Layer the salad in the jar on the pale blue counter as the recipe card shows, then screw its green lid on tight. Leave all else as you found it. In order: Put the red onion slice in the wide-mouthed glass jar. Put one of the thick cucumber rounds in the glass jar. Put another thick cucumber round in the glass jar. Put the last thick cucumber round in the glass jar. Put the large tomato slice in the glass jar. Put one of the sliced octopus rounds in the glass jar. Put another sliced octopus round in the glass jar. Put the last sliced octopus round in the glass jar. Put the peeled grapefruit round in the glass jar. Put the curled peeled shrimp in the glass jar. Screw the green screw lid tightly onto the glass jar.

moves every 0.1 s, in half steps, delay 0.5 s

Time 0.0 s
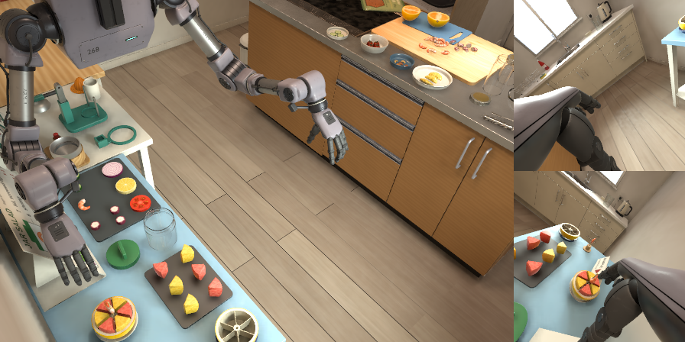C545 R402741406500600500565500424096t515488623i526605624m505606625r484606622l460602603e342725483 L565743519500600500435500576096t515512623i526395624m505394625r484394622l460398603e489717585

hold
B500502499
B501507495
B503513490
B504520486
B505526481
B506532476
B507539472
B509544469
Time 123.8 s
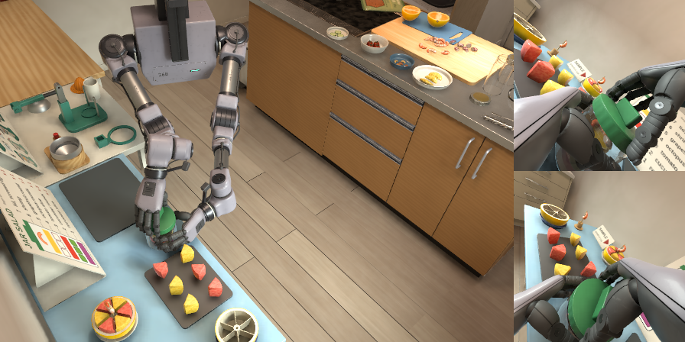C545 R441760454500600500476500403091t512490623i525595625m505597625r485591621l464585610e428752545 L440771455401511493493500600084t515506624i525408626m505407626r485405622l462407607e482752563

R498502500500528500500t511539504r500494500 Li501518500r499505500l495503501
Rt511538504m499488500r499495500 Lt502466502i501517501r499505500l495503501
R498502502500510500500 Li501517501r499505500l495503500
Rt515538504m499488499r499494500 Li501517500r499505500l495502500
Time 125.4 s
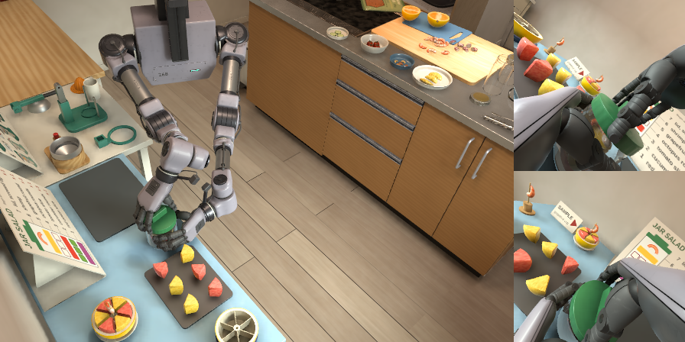C545 R442760454500600501434501425091t512488623i525592625m505595625r485591622l464586610e430744542 L440771455401511496496500600084t515507624i525408626m505407626r485405622l462407607e483751562

Rt499500500i500501500m500501500r500501500 Lt500501500i500499500m500499500r500499500l500499500
Rt499500500 Ll500502501
Rt500501500i500501500m500501500r500502500l500501500 Lt501500500r500499500l500499500
Rt501500500i500501500m500501500r500502500l500501500 Li500499500m500499500r500498500
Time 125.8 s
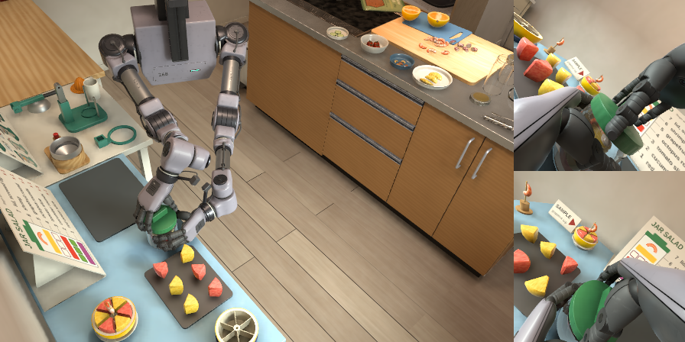C545 R442760454501600501434501425091t514488623i525592625m505595625r485591622l464586610e430744542 L440771455401510496496500600083t515506624i525408626m505407626r485406622l462407607e483751562

Rt501498498i500503500m500503500r500504500l499503499 Lt500501500i500497500m500497500r500496500l499496498
Rt501494495i501509500m500510500r499508500l498508497 Lt500503500i501492500m500491500r499493500l499494497
Rt502492495i501514498m500513498r499512500l497512495 Lt500503499i501491499m500489499r499493500l498492496
Rt502495498i501512497r499514498l498509496 Li501493498r499493500
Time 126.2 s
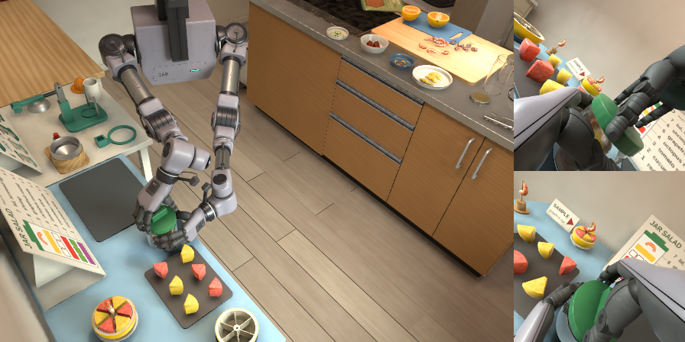C545 R441761454500600500432500427095t512485622i525593625m505596625r485592621l464587610e430744542 L440771455401510494494500600089t515509623i525406626m505405626r485405622l462406607e483752563

Rt501498500l498507496
Rt500501501 Lt500499501
Rt500503501i500500499l499506496
Rt500503502l499505497
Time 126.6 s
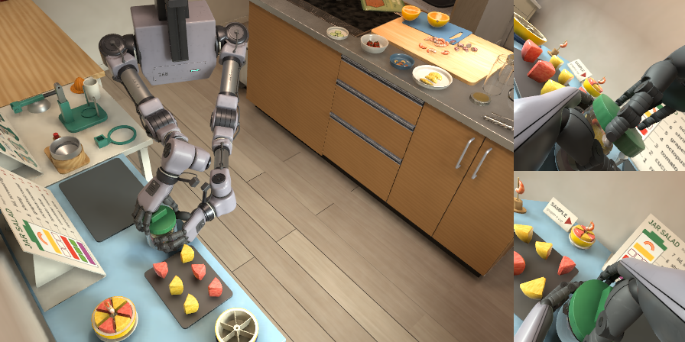C545 R441761454500600500431500428096t513482619i525601626m505603625r485598622l462592608e430743542 L440771454401510492492500600096t515513622i525399626m505400626r484399622l462404606e482753563

Rt500503502i500501499 Li501495498
Rt500503502i500503499 Lt500497501i501494498
R500496500 L502500500t500496501i501494498
R500478500i500503498 L517498506i500496498
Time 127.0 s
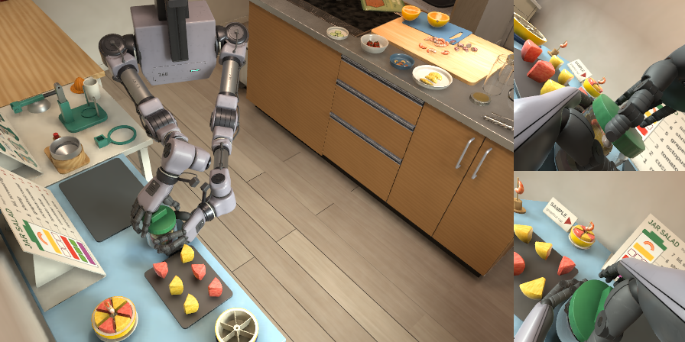C545 R441761454500600500431500428096t515478618i526610623m505610623r484610620l461600604e430743542 L440771454401510492492500600096t515514622i526399626m505394625r484393622l460397603e482753563

R498458500 L537494513t500497501i500499500
R492440501500494500500 L554486520i500501500
R479434503500486500500 L565476525t500501500
R459448506500472500500 L570464532
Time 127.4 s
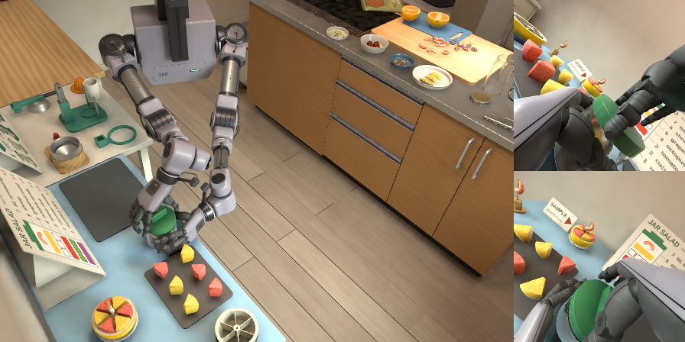C545 R441761454500600500431500428096t515482620i526607624m505611623r484610620l460605601e430743542 L440771454401510492492500600096t515515622i526397625m505394625r484393622l460397603e482753563

R440468508500458500500 L573452539
R430480510500452500500 L573448540
R430482510500452500500 L569450538
R432482509500454502500 L555460528
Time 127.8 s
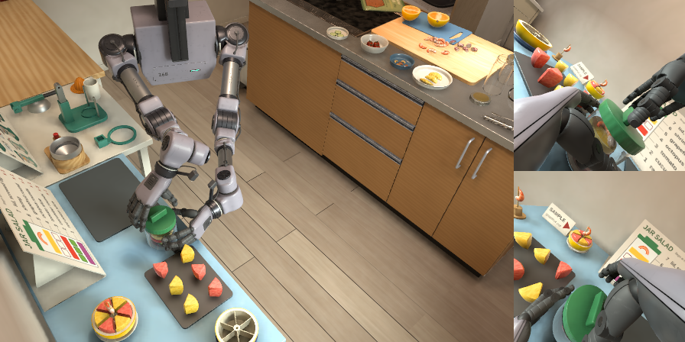C545 R440752454500600500432500427096t515484621i526609622m505611623r484610620l460605601e430740541 L447770457401511491491500600096t515511623i526394624m505394625r484393622l460397603e483759567

R432482507500454502500 L542470520
R441486506502460500500 L519484509
R453488508502470500500 L506494503
R473494504500484500500 L500500500
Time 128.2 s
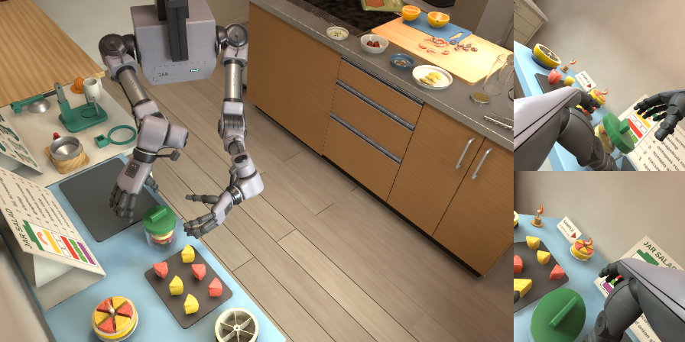C545 R427743456501600500459500409096t515484621i526609622m505611623r484610620l460605601e422748539 L465759466401511491491500600096t515512623i526394624m505394625r484393622l460397603e491768574

hold
R502500500
hold
hold
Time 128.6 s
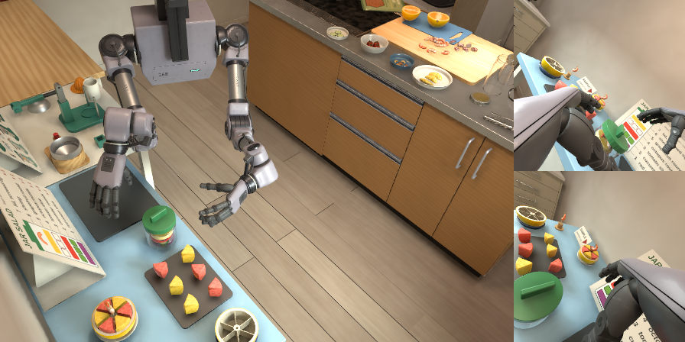C545 R414740457500600500488500401096t515484621i526609622m505611623r484610620l460605601e412751535 L472754470401511491491500600096t515512623i526394624m505394625r484393622l460397603e495769575

hold
hold
hold
hold
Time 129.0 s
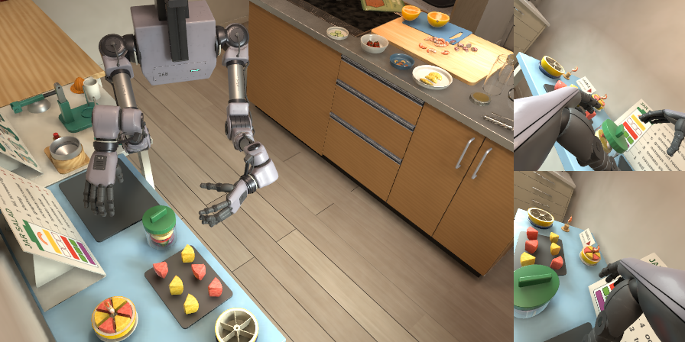C545 R411739458500600500495500400096t515484621i526609622m505611623r484610620l460605601e408752534 L472754470401510492492500600096t515512623i526394624m505394625r484393622l460397603e495769575

hold
hold
hold
hold
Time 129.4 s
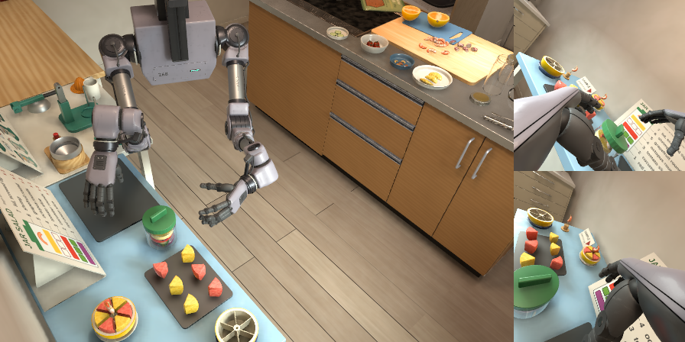C545 R411739458500600500495500400096t515484621i526609622m505611623r484610620l460605601e408752534 L472754470401510492492500600096t515512623i526394624m505394625r484393622l460397603e495769575

hold
hold
hold
hold
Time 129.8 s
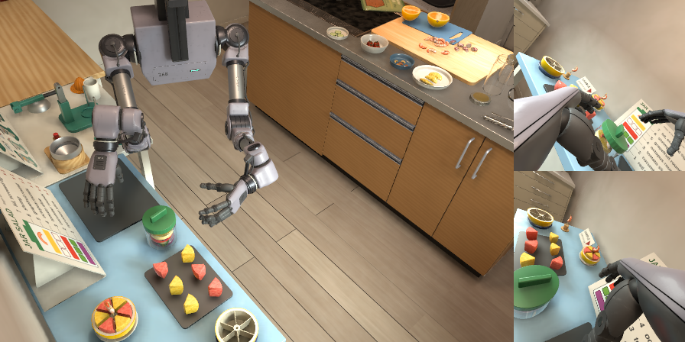C545 R411739458500600500495500400096t515484621i526609622m505611623r484610620l460605601e408752534 L472754470401510492492500600096t515512623i526394624m505394625r484393622l460397603e495769575

done
